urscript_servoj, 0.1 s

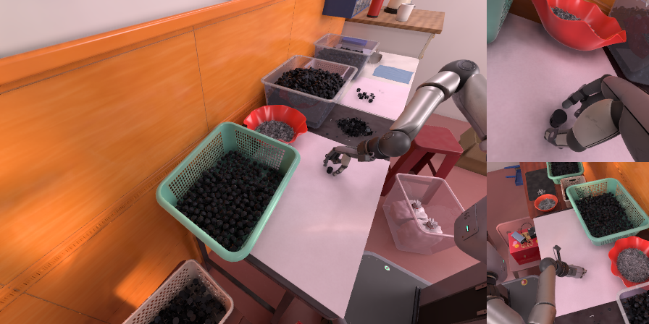R joints 121 49 53 137 50 70 -44, 449 -80 19, 20 32 -93, 85 -53 0, 21, tips 12 16 104, 13 62 105, 5 37 62, -8 34 55. Torso joints 545. Camera 410 498 556, 40 -58 -71, -82 -57 0
servoj([2.1124, 0.8602, 0.9303, 2.3858, 0.8733, 1.2300, -0.7669])
rq_move(190)
set_thumb([0.012, 0.016, 0.104])
set_index([0.013, 0.062, 0.105])
set_middle([0.005, 0.037, 0.062])
set_ring([-0.008, 0.034, 0.055])
set_torso([0.545])

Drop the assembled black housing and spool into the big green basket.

rq_move(209)
set_thumb([0.012, 0.022, 0.104])
set_index([0.013, 0.056, 0.105])
set_middle([0.005, 0.037, 0.063])
set_ring([-0.008, 0.034, 0.056])
